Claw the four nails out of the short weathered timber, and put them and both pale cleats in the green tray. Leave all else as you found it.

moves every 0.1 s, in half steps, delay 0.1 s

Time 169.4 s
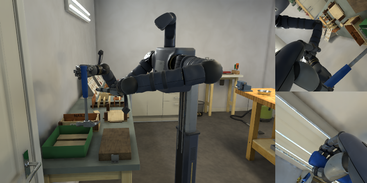C513 R428535515515499401401496485026t515524624i520565626m504564625r488563622l472559609e466586627 L459558496412510546453475415096t515512623i521395624m504393625r487393622l472396602e567528445

L506498499
hold
hold
hold
hold
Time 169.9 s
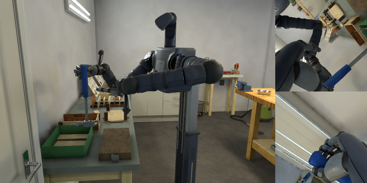C513 R429535515515500401401496485026t515524624i520565626m504564625r488563622l472559609e466586627 L460558495412509546453475415096t515512623i521395624m504393625r487393622l472396602e567528445

hold
B500500502
B500500507
B500500515
B501500524
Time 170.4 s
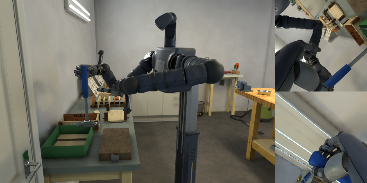C513 R429535514517500401401496483026t515524624i520565626m504564625r488563622l472559609e466586626 L461557494411510545454475415096t515512623i521395624m504393625r487393622l472396602e568528445

L504498499 B501500532
R505496497 B500500540
B500500546
R506496499 L506498501 B501500553
L504498501 B501500559
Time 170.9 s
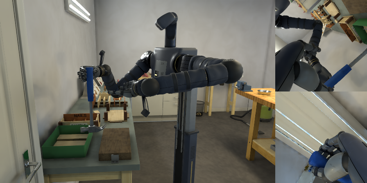C513 R441535495531500405405496469026t515524624i520565626m504564625r488564622l472559609e461586613 L476557480406510532467475409096t515512623i521395624m504393625r487393622l472396602e586528447

B501500564
L502500500 B501500568
B502500572
B502500576
R504496501 B501500579
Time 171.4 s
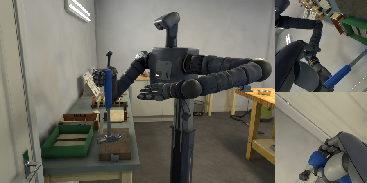C513 R468535466554500416416496446026t515524624i520565626m504564625r488564622l472559609e457586587 L505557461401509507491475404096t515512623i521395624m504393625r487393622l472396602e620528457

L504498503 B501500580
B501500581
B501500582
B501500581
B502500579
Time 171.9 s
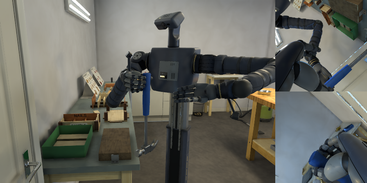C513 R510535443578500437437496423026t515524624i520565626m504564625r488563622l472559609e462586554 L546557450403509476521475405096t515512623i521395624m504393625r487393622l472396602e656528481

B502500576
B501500573
B501500570
B501500565
R497496504 B501500559
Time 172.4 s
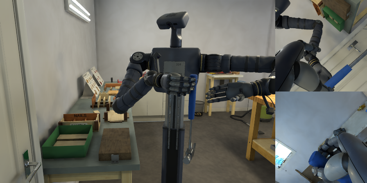C513 R551535434592500461461496408026t515524624i520565626m504564625r488564622l472559609e474586527 L585557451414509450547475415096t515512623i521395624m504393625r487393622l472396602e681528513

Rt501532489m501493498 B501500553
L496500501 B501500547
B501500540
R495496503 L496498501 B501500533
B500500525
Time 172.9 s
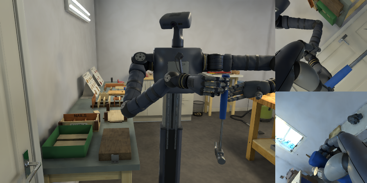C513 R579535435598499479479496402026t515524624i520565626m505564626r488564622l472559609e487586511 L609558457425509435562475425096t515512623i521395624m504393625r487393622l472396602e693528537

B500500517
R495496503 L496498501 B500500508
B499500502
B495500500
B490500500
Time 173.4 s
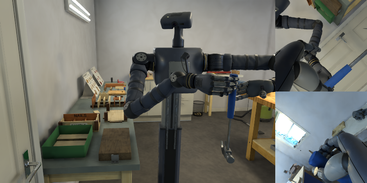C513 R585535436599499483483496402026t515524624i520565626m505564626r488564622l472559609e491586507 L614557459428509431565475428096t515512623i521395624m504393625r487393622l472396602e695528545

B484500501
B478500501
B473500502
B468500502
B464500502
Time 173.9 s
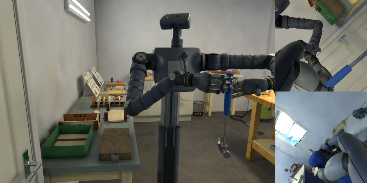C513 R586535447599500484484496401026t514524624i520565626m505564626r488564622l472559609e491586516 L614557471428509431565475429096t515512623i521395624m504393625r487393622l472396602e695528555

B459500503
B454500503
B450500504
B446500504
B442500504
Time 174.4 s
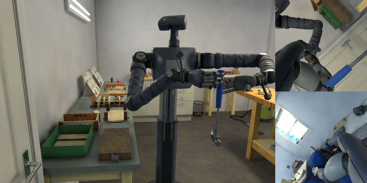C513 R587535472599500485485496401026t514524624i520565626m505564626r488564622l472559609e492586539 L615558496429510430566475429096t515512623i521395624m504393625r487393622l472396602e696528580

B439500504
B437500505
B434499505
Rt502533488i500481493m500493497r500493497 B432499505
B430500504
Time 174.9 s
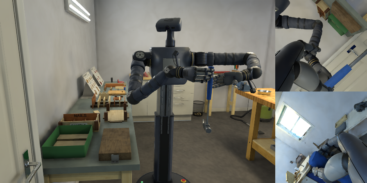C513 R589535508599500487487496401026t514524624i520565626m505564626r488564622l472559609e492586572 L617558533430510429568475431096t515512623i521395624m504393625r487393622l472396602e695528617

R499496504 B429500503
B428500505
B427499506
B427499506
B428500504
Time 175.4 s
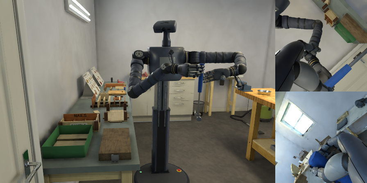C513 R590535549599500489489496401026t514523624i520565626m504564625r487563621l472559608e492586611 L617557574432510427569475432096t515512623i521395624m504393625r487393622l472396602e694528659

B429500503
B429500505
B431500505
B433500505
B436500505
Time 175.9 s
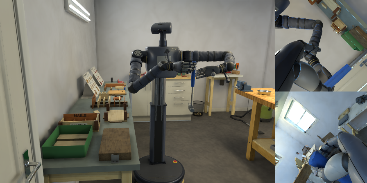C513 R589535588599500490490496401026t514523624i520565625m504564625r487563621l472559608e491586649 L616557614433509427570475433096t515512623i521395624m504393625r487393622l472396602e692528701

B438500505
B441500504
B445500504
B449500504
B453499504
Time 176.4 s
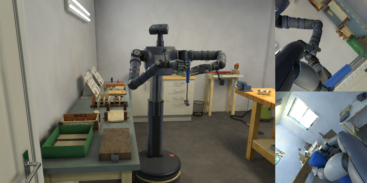C513 R589535622600500491491496400026t515523624i520565625m504564625r487563621l472559608e490586682 L616557648434509425571475434096t515512623i521395624m504393625r487393622l472396602e690528736

B457500503
Rt503533488i500481494l499500500 B462500501
B466500502
B471500503
B477500501
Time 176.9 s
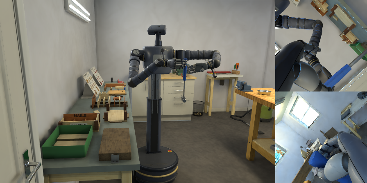C513 R588535644600499493493496400026t515524624i521565626m504564625r487563621l472559609e488586704 L615557670435509425572475435096t515512623i521395624m504393625r487393622l472396602e688528761

B482500501
B487500501
B493500501
hold
hold
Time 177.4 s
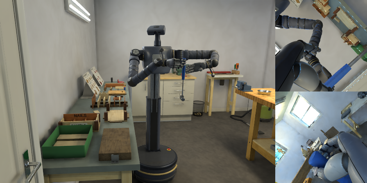C513 R588535652600500493493496400026t515524624i521565626m504564625r487563621l472559609e488586713 L615557678435509424572475435096t515512623i521395624m504393625r487393622l472396602e687528771

Rm500494498r501494498l501500500
hold
hold
hold
hold
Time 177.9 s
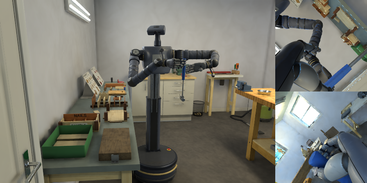C513 R588535651600500493493496400026t515524624i521565626m504564626r487564622l472559609e488586713 L615557678435509424572475435096t515512623i521395624m504393625r487393622l472396602e687528771

hold
R500500500
hold
hold
hold
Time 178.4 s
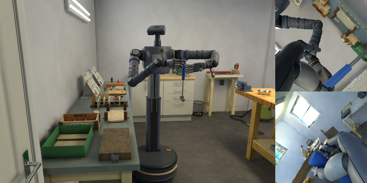C513 R588535651600500493493496400026t515524624i521565626m504564626r487564622l472559609e488586713 L615557677435509424572475435096t515512623i521395624m504393625r487393622l472396602e687528770

hold
hold
R498496502
hold
hold
hold
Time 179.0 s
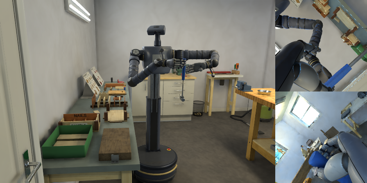C513 R588535651600500493493496400026t515524624i521565626m504564626r487564622l472559609e488586713 L615557677435509424572475435096t515512623i521395624m504393625r487393622l472396602e687528770

Rt501532488
hold
hold
hold
hold
hold
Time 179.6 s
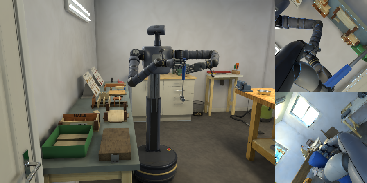C513 R588535651600500493493496400026t515524624i521565626m504564626r487564622l472559609e488586713 L615557677435509424572475435096t515512623i521395624m504393625r487393622l472396602e687528770

hold
hold
hold
hold
hold
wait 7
